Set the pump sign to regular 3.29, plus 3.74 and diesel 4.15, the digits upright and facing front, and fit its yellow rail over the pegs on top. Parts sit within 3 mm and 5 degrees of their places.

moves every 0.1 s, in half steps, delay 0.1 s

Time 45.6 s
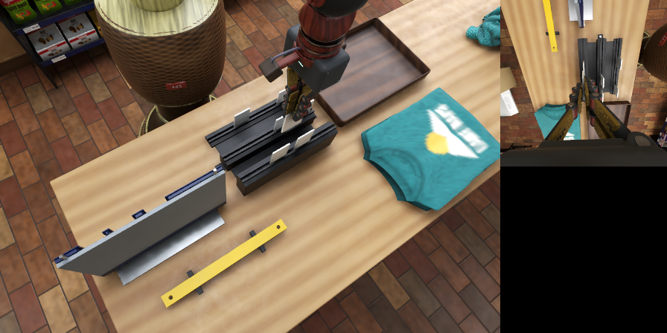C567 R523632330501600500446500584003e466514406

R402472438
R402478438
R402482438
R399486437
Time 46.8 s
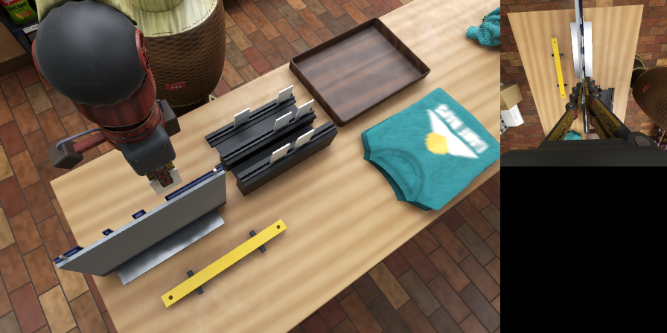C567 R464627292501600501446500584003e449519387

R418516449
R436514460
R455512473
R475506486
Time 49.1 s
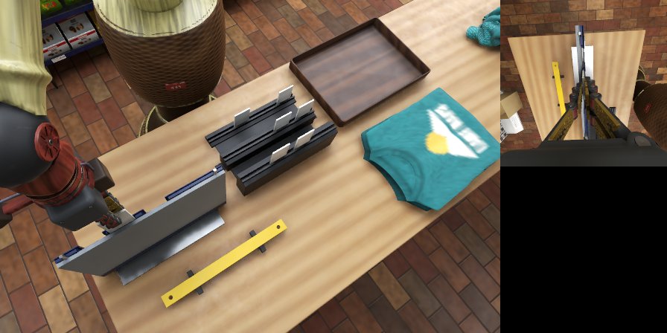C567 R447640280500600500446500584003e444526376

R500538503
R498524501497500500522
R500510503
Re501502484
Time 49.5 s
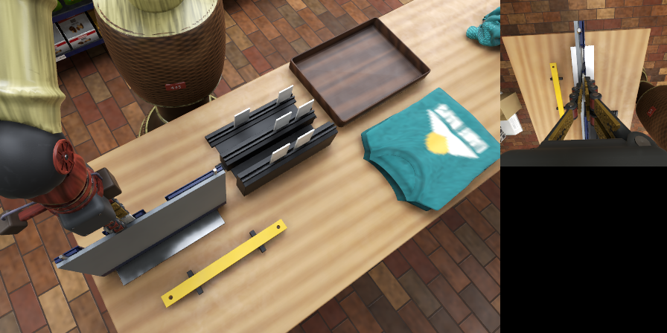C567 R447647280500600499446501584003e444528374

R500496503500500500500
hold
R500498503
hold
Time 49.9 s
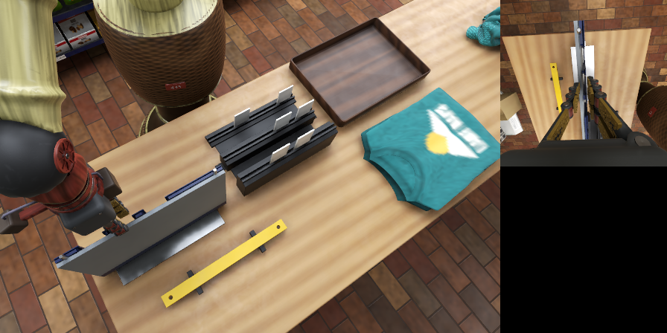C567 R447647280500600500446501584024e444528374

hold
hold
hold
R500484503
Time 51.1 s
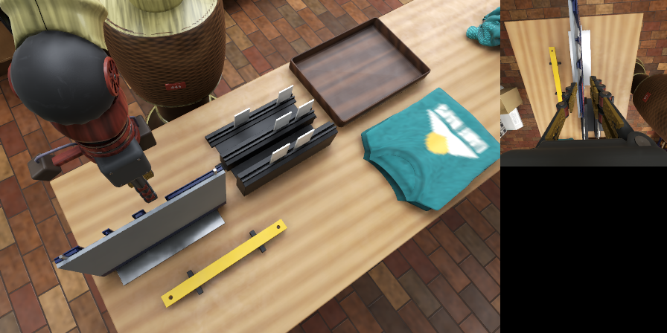C567 R464633297500600499446501584028e450517391

R581508580
R579512581
R579516581
R579520581
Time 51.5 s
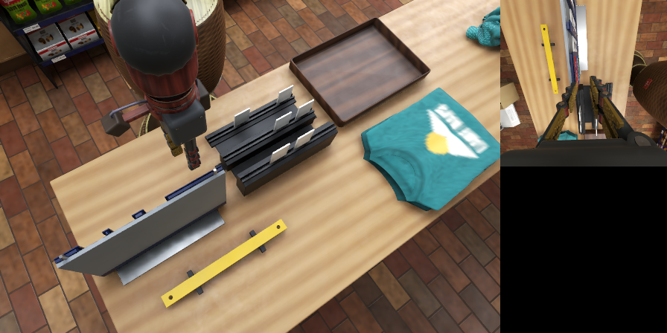C567 R481636313500600499446501584028e454514401

R578524579
R577528578
R575534579
R576536576
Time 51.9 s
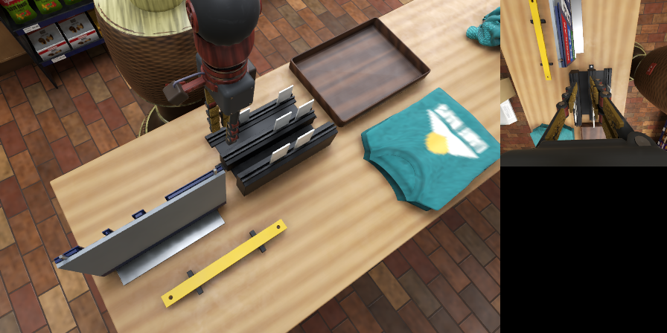C567 R497642329500600499446501584028e459513407

R574538574
R573542576
R572546574
R570554572
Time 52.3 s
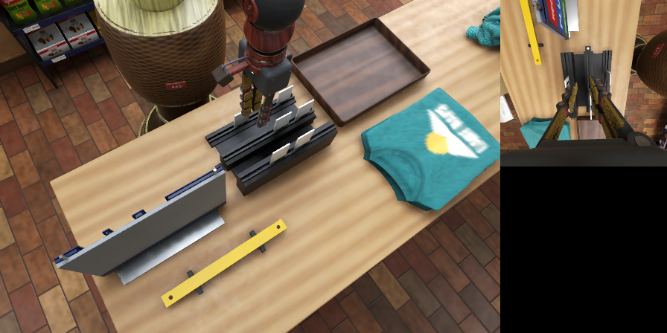C567 R513651344499600499446500584028e465514409

R567560568
R562568564
R555576559
R543582545
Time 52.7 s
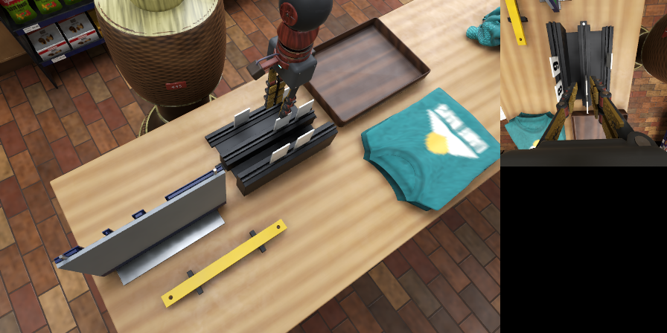C567 R526665357499600499446500584028e475519408

R530586530
R513576515
R502558506
R497536502
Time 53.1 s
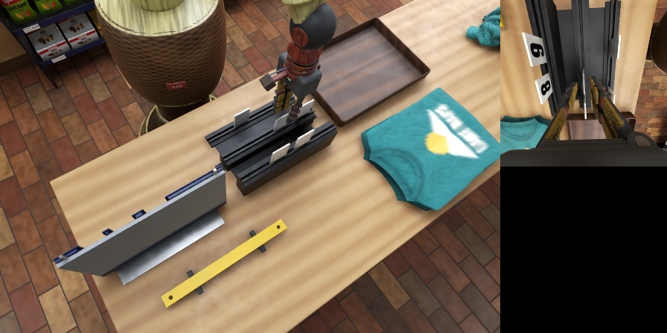C567 R530680361500600500446500584028e484526403

R497518502
R498506501
hold
hold
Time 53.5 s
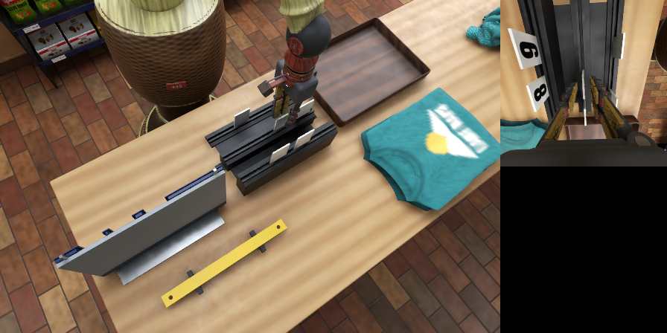C567 R530683361500600500446500584028e485528401

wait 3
R496496501
hold
R497496500
hold
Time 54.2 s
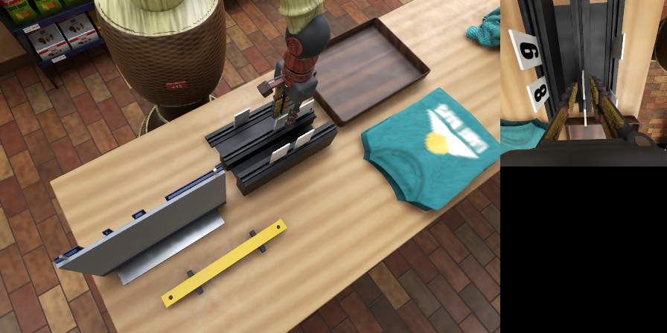C567 R530683360500600500446500584028e485528401

hold
hold
R497496502500500500472
hold
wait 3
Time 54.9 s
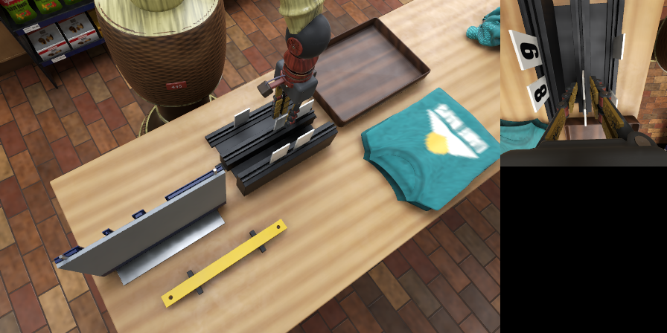C567 R530683360500600500446500584023e485528401

hold
hold
hold
hold
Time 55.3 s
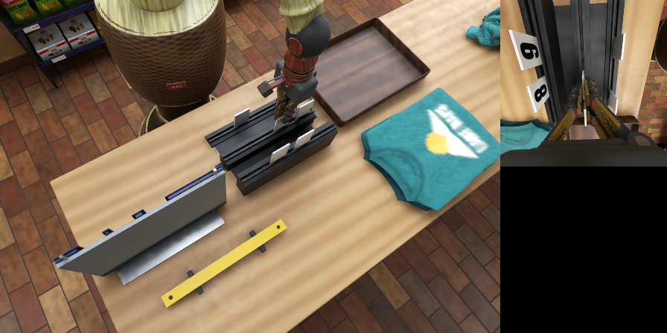C567 R530683360500600500446500584003e485528401

hold
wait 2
R498484501
R496468498
R485450489
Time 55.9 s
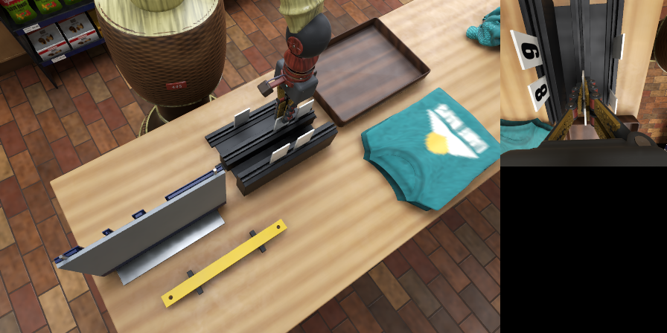C567 R530681360500600500446500584003e484526402

R468440476
R449432458
R437430444
R430430435
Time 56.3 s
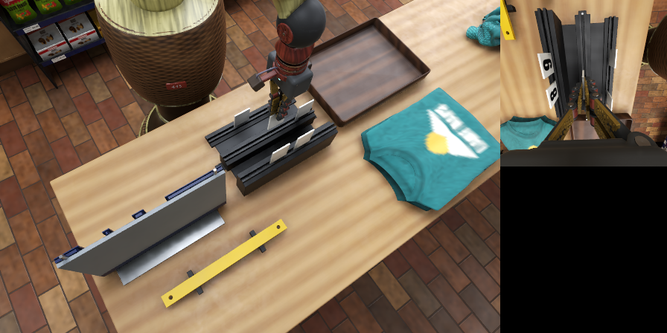C567 R521668353501600500446501584003e474520405

R427432434
R426434433
R423438432
R422440431
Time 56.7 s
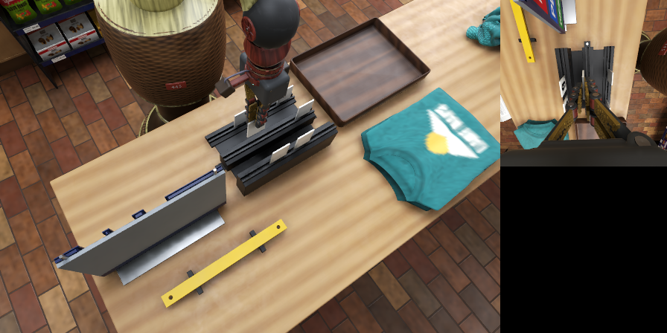C567 R507655339501600500446501584003e464516405

R421442429
R421444429
R420448427
R418452429
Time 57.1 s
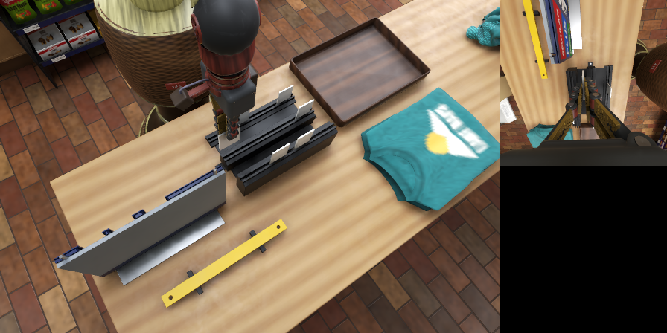C567 R491644324501600500446501584003e458514404

R418452426
R416454425
R414458424
R414464424
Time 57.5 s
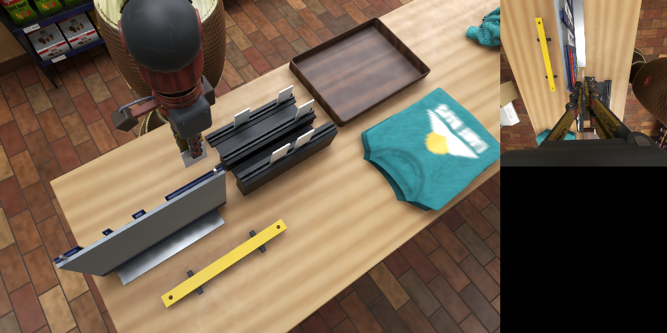C567 R475636309501600500446501584003e452515398

R414468424
R414472424
R413476422
R413482422
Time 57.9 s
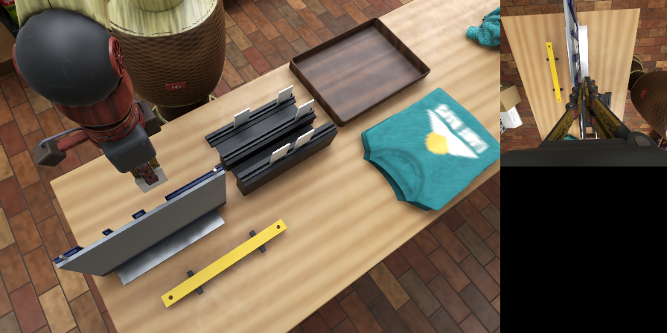C567 R458630293501600500446500584003e447518389

R413490422
R417498427
R424504434
R443508450
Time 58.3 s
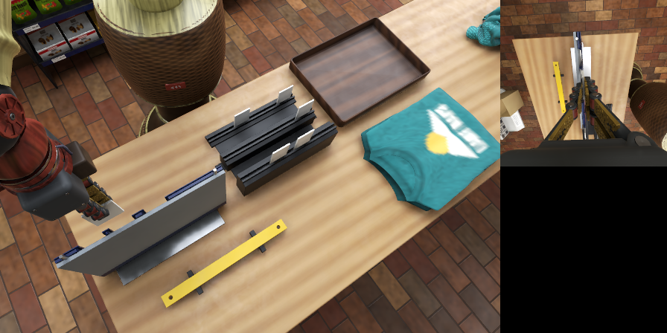C567 R441630278501600500446500584003e441524377

R461508467
R477506482
R488502491
hold
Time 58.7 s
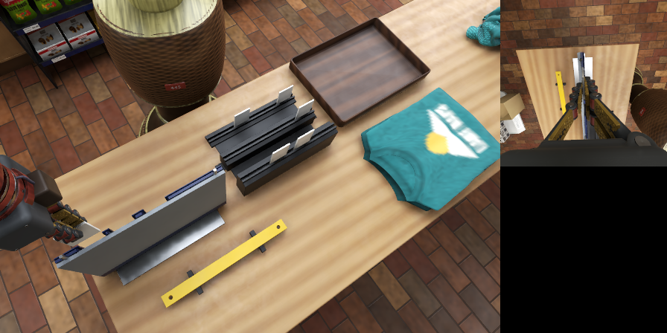C567 R435632273501600500446500584003e439528373

R500498500
hold
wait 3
R504496505
hold
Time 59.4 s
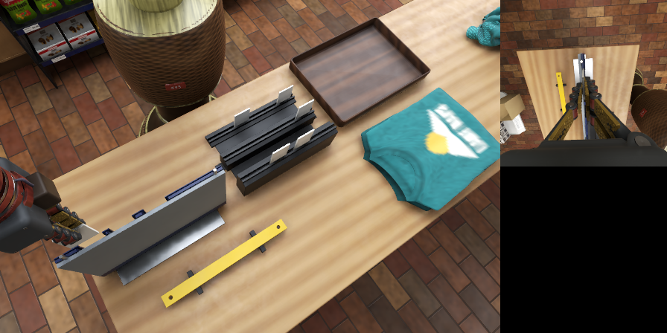C567 R435632272500600500446500584003e439528372

hold
hold
hold
R500508503
R500518503
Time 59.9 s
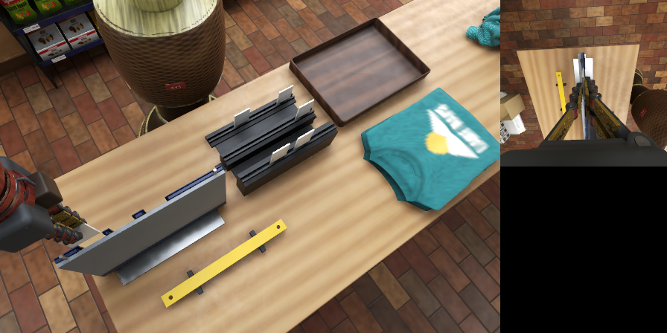C567 R435632272500600500446501584003e439528372

R500524503
R501520502
R501518502
R501520504
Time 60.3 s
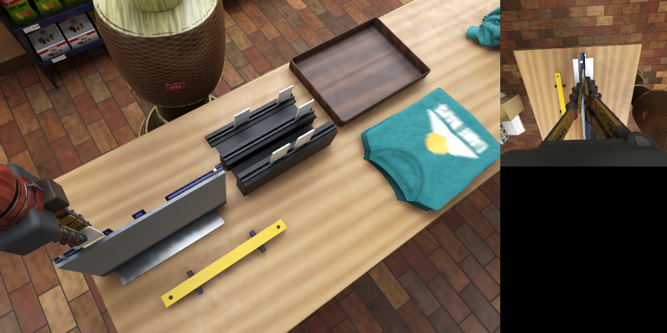C567 R435637272500600500446500584003e439529371

R501530504
R500540503
R501538502
R501526502500500500522
